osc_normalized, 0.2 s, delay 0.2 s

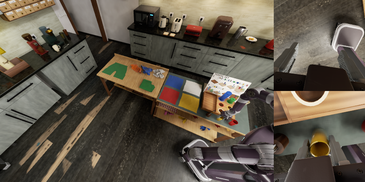R 314 -255 55, 1 0 -100, -82 -57 0, 44. L 261 486 336, 0 0 -100, 0 -100 0, 94. Base. Camera 392 813 1286, 51 -25 -82, -47 -88 -3

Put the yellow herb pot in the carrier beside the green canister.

[0.005, 0.001, -0.002, 0.000, 0.000, 0.000, 0.26, 0.000, 0.000, 0.000, 0.000, 0.000, 0.000, -1.00, 0.000, 0.000, 0.000]
